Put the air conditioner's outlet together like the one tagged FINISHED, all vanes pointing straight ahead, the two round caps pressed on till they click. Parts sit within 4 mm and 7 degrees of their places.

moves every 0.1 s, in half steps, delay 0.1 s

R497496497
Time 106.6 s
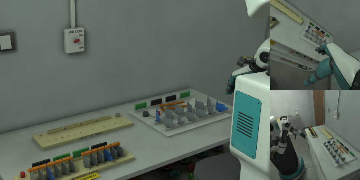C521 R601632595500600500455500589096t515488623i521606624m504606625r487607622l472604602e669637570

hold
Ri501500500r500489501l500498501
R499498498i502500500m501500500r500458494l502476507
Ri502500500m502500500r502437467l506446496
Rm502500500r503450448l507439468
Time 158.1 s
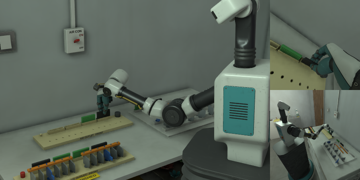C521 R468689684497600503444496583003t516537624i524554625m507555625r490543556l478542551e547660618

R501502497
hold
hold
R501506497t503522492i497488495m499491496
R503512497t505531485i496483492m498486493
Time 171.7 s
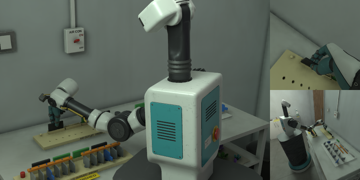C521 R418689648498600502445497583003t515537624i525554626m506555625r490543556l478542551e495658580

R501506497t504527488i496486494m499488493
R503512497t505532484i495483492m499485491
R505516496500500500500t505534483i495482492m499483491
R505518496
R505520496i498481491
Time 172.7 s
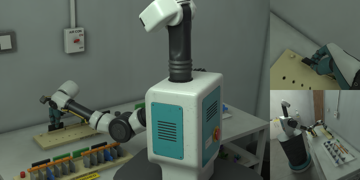C521 R418691649497600503445496583002t515537624i524553626m507554625r490543556l478542551e496659580

R503506497
R503504497
hold
hold
Rt502518493i498491496m499492496
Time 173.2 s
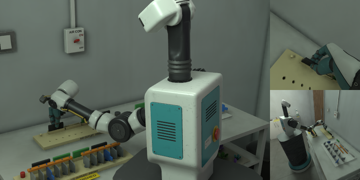C521 R418691649497600502445497583002t515537624i524553626m507554625r490543556l478542551e496658580

Rt500499500i500499500m500499500
Rt500498500i500502500m500502500
Rt500496500i500504500m500504500
Rt500494499i500511500m500508499r500499502l500499501
Rt500494500i500509500m500508500r500498505l501498505
Rt500498500i500505499m500504500r500499504l500499503
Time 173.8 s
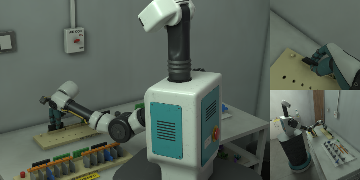C521 R418692649498600502445497583012t515532624i524559626m507559625r490543556l478542551e496659580

Ri500500499r500497504l501498503
R501484497i500499500r500498504l501498503
R504464500
R517446512
R536438530r500500502l500500501
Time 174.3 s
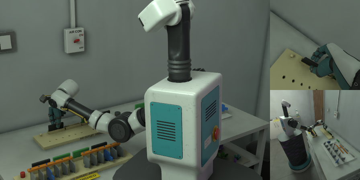C521 R419687649498600502445497583018t515530624i524563625m507563625r490540564l479538558e496658581

R556446547497500499500
R574462561l500501501
R583480568497500499500r500501501
R588494568497500499500l500501501
R590498567497500499500
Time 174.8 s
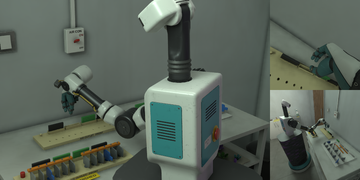C521 R436678664498600500445499583018t515530624i524563625m507563625r490540566l479539559e506660594

R590502567
R591502566
R593502565
R592500564
R592502564500498500500
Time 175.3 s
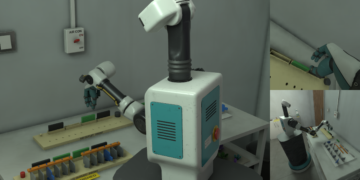C521 R459680682499600499445500583018t515530624i524563625m507563625r490541566l478539559e525661608

R593502561
R595502560
R595502560
R595502560503500501500
R596502558
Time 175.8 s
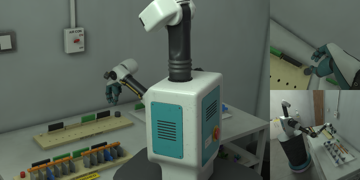C521 R483681699499600499444500583018t515530624i524563625m507563625r490541566l478539559e546656618

R598504557503498501500
R593504555503498501500
R588506550504498500500
R573510540
R558514531
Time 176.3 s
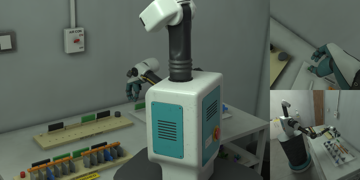C521 R507684714498600502442497582018t515530624i524563625m507563625r490541566l478539559e560648624

R534512517
R515506504502500499500
R504498498
hold
hold
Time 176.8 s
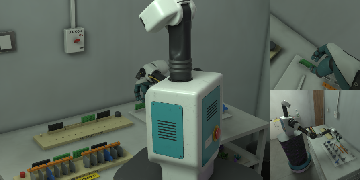C521 R513686718498600503442497582018t515530624i524563625m507563625r490541566l478539559e562647624

R500496496
hold
R499496494
hold
R500494496
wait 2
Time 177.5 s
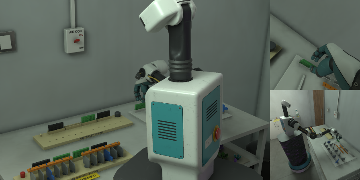C521 R513686718498600503442497582018t515530624i524563625m507563625r490541566l478539559e562648624

R501510497
R499524498500498500500
R499528498
R501522497
R503510497
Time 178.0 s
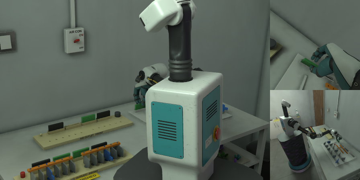C521 R512692718498600502442497581018t515530624i524563625m507563625r490541566l478539559e559649623

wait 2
R500496496
hold
Rt500504500i500495500m500495500
hold
Ri500494500m500495500
Rt500503500i500494500m500495500
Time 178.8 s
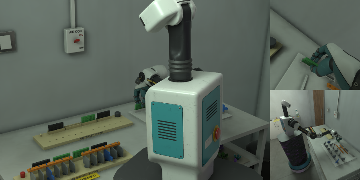C521 R512693718498600502442497581010t515533624i524559626m507559625r490541566l478539559e559649623

Rt500503500i500494500m500495500
Rt500503500i500494499m500495500
Rt500502499i499497499m500499499
Rt501510497i498496498m499497498r500500498l501500499
Rt502517494i498493497m499494496r500500497l501500497
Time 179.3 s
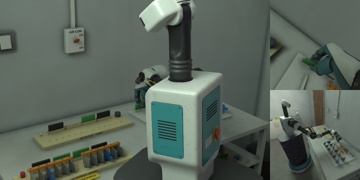C521 R512693718498600502442497581005t515534625i525554626m507554626r490541566l478539559e559649623

Rt502519493i498491496m499493496
R500484496m499492496r500500497l501500497
R500468496r500500497
R494450492l500500498
R481438482t502517494r500500497l500500498
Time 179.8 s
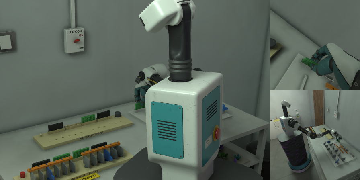C521 R512689718498600502442497581003t515536624i524554625m505554625r490540561l479539555e561648624

R458440466502500499500
R435454448503500497500r500501497l500501498
R418474434503500497500
R412484432503500497500
R410488433503500497500r499501498l500501499
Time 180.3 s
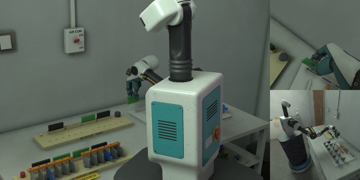C521 R500679708500600504442497581003t515536624i524554625m505554625r490541558l479540553e558651622

R410490433502500495500
R410490433504500494500
R412490432504500494500i497491497r500502499l500501499
R411490430504500494500
R413490434505500496500
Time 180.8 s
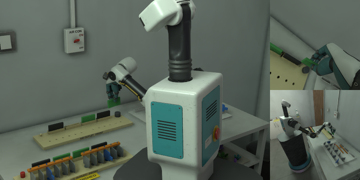C521 R475677690505600507442497581003t515536624i524554626m505554625r490543556l478542551e533662611

R410490433505500496500
R413490434504500494500
R413490434504500494500
R410492433
R413492434503498497500
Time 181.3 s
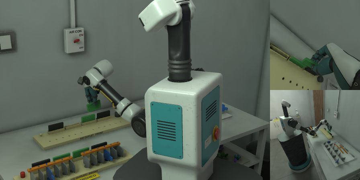C521 R454675675509599511442497581003t514536624i523554626m505554625r490543556l478542551e515663599

R422494439503498497500
R436500450503500497500
R452510462
R471512476
hold
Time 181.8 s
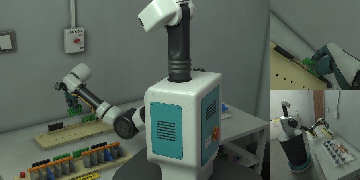C521 R435676660512598513441497581003t515536624i523554626m505554625r490543556l478542551e500659586

R498498496
hold
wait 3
R502496499
hold
Rt501517494i498490496
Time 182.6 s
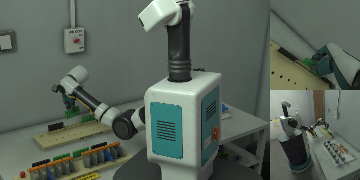C521 R434677660512598513441497581003t514536624i523554626m505554625r490543556l478542551e499659586

hold
R501496497
R501498497
R499512498499500503500
R499528498497500503500
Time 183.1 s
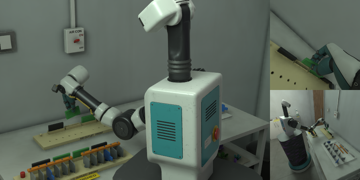C521 R434677660512599513441496581003t514536624i523554626m505554625r490543556l478542551e500659586

R501534497497500503500
R501532497
R500526496
R498518496
R496510495499500503500
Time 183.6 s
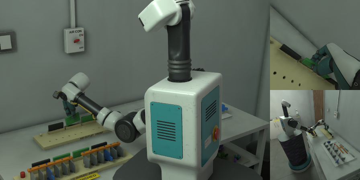C521 R434686660510599511441497581003t514536624i523554626m505554625r490543556l478542551e502662585

R495508494496500506500
R504506498489500518500
R512504503483500525500
R514502507485500520500
R508500503
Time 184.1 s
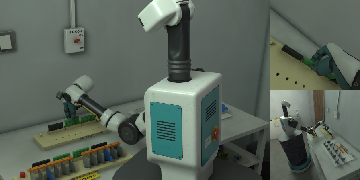C521 R434689660497600502442497581003t514536624i523554626m505554625r490543556l478542551e507665588

R504502500
R501502497
hold
R501502497t501517494m500493497
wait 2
R501506497t503526489i497486494m500489495r500500501
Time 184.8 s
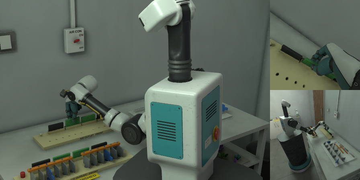C521 R434689660495600501442497581003t514536624i523554626m505554625r490543556l478542551e508665589

R503512497t504532485i497483492m500486493
R503518497t504532484i497482491m499485492
R504522494r500500499
R504524494m496486493
R504526494
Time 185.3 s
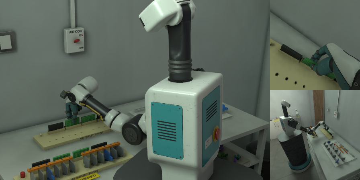C521 R434691660495600501442496581002t515537623i524553625m509554625r490543556l478542551e508665588

hold
hold
R503514497
R503508497
R501506497
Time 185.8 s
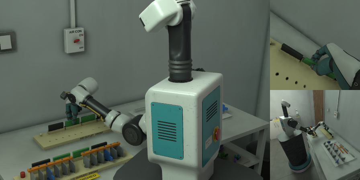C521 R434691660495600501442496581002t515537623i524553625m509554625r490543556l478542551e508665588

R501504497
R503504497500500500500
hold
Rt504532484i496483492m496485492
hold
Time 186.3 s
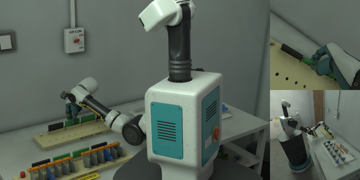C521 R434691660494600501442496581002t515537623i523553625m508554625r490543556l478542551e508666588

Rt503525490i497487495m498488494
Rt502509498i500495499m501495498
Rt501499500i501501500m502500500
Rt500497500i501503500m501503500
Rt500495499i500505499m501505499
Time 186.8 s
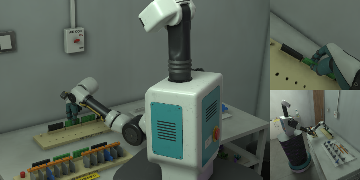C521 R434691660494600501442496581006t515535624i524556626m509556625r490543556l478542551e508666588

Rt500488500i501514499m501514499r500498504l500498504
Rt500491500i500512499m499512500l500499503
Rt500496501i500508500m498507501r500498507l501498506
Rr500500504l501500503
Rm498500500r500500504l500500503
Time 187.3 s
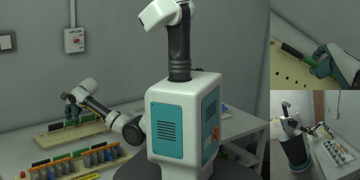C521 R435692660495600501442496581028t515525624i524568625m507568625r490541562l478540556e509666588

R501494497i500499500l500500502
R508478503499498498500r500500502
R520460511498494496500r500500502
R545456528495488494500l500500501
R568466539491482491500r500499501
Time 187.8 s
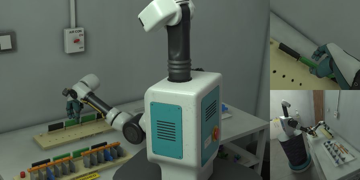C521 R439687663498600499439499579027t515526625i524567625m506568625r490541566l478540558e510664592

R588476550491478489500
R600484551491476489500l501499501
R605492549489478490500
R606494546490478492500
R605498543491480495500
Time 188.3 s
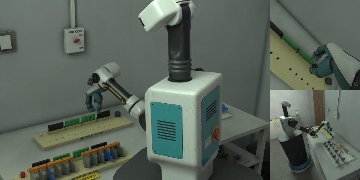C521 R462684675507599491426511566027t515526625i524567625m506568625r490540566l479539560e524662606

R606496540493480499500
R609496538493482499500
R610496540496482500500
R609498538496482502500
R609498538497482503500
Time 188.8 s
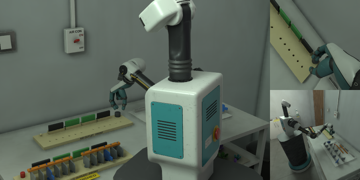C521 R492684688511599487415516550027t515526625i524567625m506568625r490540566l479539560e555653621

R609496538500482504500
R609496537501482508500
R609498538504480509500
R607498537507482510500
R600504536512482512500
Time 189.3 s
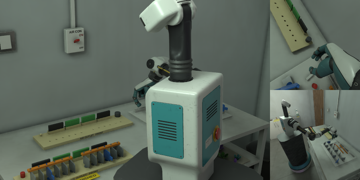C521 R520685699506599491407509535027t515526625i524567625m506568625r490540566l479539560e578637626

R591510536515482513500
R563524524511486510500
R536532512508492507500
R514524502505496502500
hold
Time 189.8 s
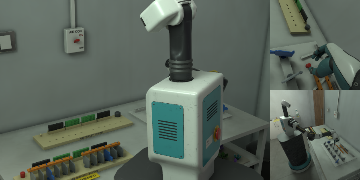C521 R535691706499600500403499526027t515526625i524567625m506568625r490540566l479539560e582633626

hold
R499494494500500500500
R501498493
R501510493
R500524491498500501500
R499528492
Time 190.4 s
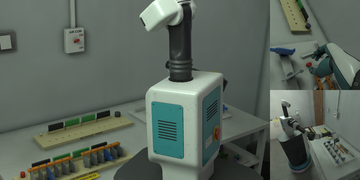C521 R535693706499600500403499526027t515526625i524567625m506568625r490540566l479539560e581635625

R499522494
R500510496
hold
hold
hold
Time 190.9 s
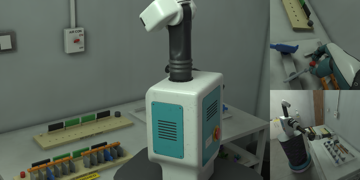C521 R534697705499600500403499526027t515526625i524567625m506568625r490540566l479539560e579637625

hold
hold
R501496493
hold
R502494495
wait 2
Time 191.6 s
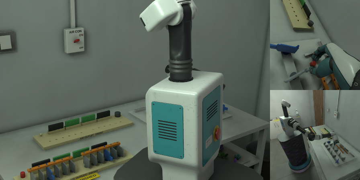C521 R534697705499600500403499526027t515526625i524567625m506568625r490540566l479539560e580637625

Rt500506500i500496500m500496500
hold
Rt500505500i500496500m500496500
Rt500505500i500496500m500496500
Rt500505500i500496500m500496500
Rt500505500i500496500m500496500
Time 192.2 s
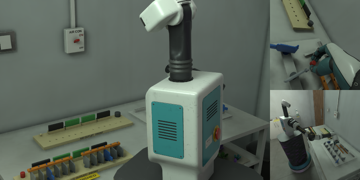C521 R534697705499600500403499526014t515533625i524562625m506563625r490540566l479539560e580637625

Rt500501500i500496500m500495500
Rt500503499i500499500m500499500
Rt501508497i499498499m500498498r500500498l500500499
Rt501514495i499497498m500496497r500500497l500500497
R499494494t501514495i499495498m500495497r500500497l501500497
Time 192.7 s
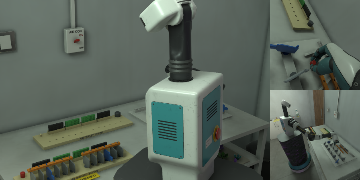C521 R535697705499600500403499526010t515536624i524560625m506561625r490540565l479539559e580637625

R494478492500502500500t501512496i499494498m500494498r500500497
R483462488t501511497r500500497l501501497
R461456476500504500500r500500497
R435460463496506500500r500500497l500500498
R414470455495506498500t501511496r500501497l500500498
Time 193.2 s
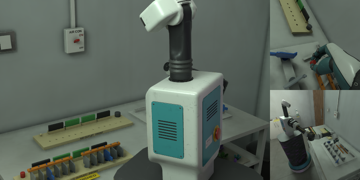C521 R529691702499600499404499528009t515537624i524560625m506561625r490540560l479540554e584633625

R400478453496506500500
R395486451496506500500
R392488450496506500500r499501498l500501498
R394490449497506499500
R393490447497504499500
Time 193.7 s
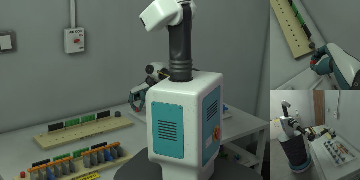C521 R503687690500600495406502533009t515537624i524560625m506561625r490541557l479540552e572647623

R396488448497504499500r500502499l500501499
R394488449499504498500
R394490449
R394490449499502498500
R396490448500504500500
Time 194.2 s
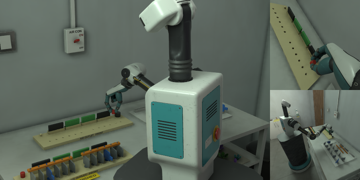C521 R478685679501600493407503536009t515537624i524560625m506561625r490543556l478542551e552658617

R397490448502504499500
R397490446
R397490446502502499500
R398490445503502501500
R397490441504502500500
